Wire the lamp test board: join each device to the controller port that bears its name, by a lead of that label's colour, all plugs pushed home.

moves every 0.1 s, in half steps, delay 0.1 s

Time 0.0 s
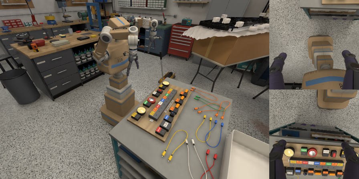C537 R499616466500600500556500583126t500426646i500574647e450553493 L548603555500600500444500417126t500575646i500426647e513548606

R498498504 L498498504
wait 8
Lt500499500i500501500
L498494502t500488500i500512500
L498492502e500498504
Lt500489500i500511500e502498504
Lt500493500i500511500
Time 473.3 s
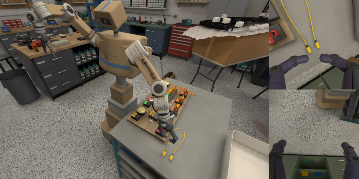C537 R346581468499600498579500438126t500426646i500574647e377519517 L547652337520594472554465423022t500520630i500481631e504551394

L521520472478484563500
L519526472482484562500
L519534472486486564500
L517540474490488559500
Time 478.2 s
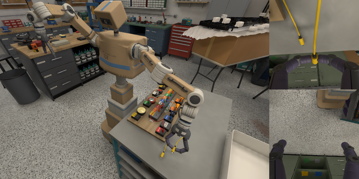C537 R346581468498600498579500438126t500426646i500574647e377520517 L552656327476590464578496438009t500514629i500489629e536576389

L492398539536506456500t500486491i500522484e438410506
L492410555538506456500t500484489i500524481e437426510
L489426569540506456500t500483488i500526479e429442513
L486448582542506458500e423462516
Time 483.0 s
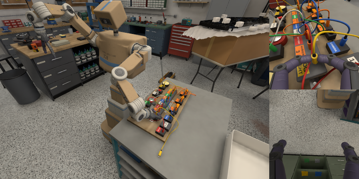C537 R346581468499600498579500438126t500426646i500574647e377519517 L542663396564555553563502422008t500513630i500489631e479590402

L502508504t500479485i500530475
L502508504
L500508504
L500498504
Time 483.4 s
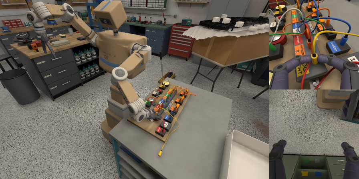C537 R346581468499600498579500438126t500426646i500574647e377519517 L542664396564555553563502422008t500513630i500489630e479591402

hold
L502496504500500500500
hold
hold
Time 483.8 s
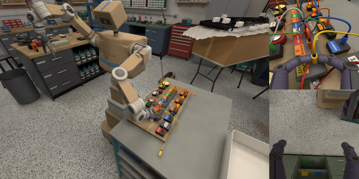C537 R346581468499600498579500438126t500426646i500574647e377519517 L542664396564555553563502422008t500513630i500489631e479590402

hold
L500496504t500481486i500529477
Lt500489492i500517488
Lt500501498i500500497
Lt500506501i500492500
Lt500507501i500491501
Lt500506501i500491501
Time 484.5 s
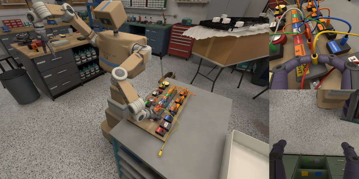C537 R346581468499600498579500438126t500426646i500574647e377519517 L542664396564555553563502422012t500515629i500487629e479590402

Lt500502500i500493501
hold
hold
L500496502t500499500i500499500
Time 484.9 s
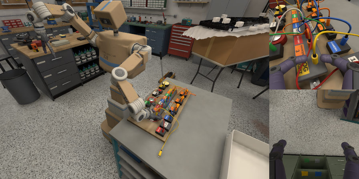C537 R346581468499600498579500438126t500426646i500574647e377519517 L542664396564555553563502422026t500520630i500477631e479590402

Li500501500
L498494500t500498499i500500499
L491486495t500495498i500506497
L480470486t500492497i500511495
L469448477498500502500t500490495i500516492
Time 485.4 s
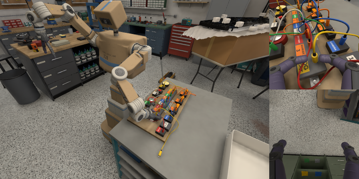C537 R346581468499600498579500438126t500426646i500574647e377519517 L541662395564555553563502422020t500516629i500480629e479589402

L465422469496500502500t500505501i500499502
L469402469493500507500t500508503
L479390474484498516500
L492386477476498525500
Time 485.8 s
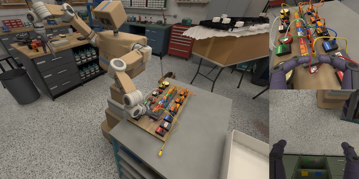C537 R346581468499600498579500438126t500426646i500574647e377519517 L534646388562560550562501422018t500518629i500484629e477577402

L499384474473498529500i500498501
L506394459471498531500e531388509
L511414434469498531500
L513438412467498534500
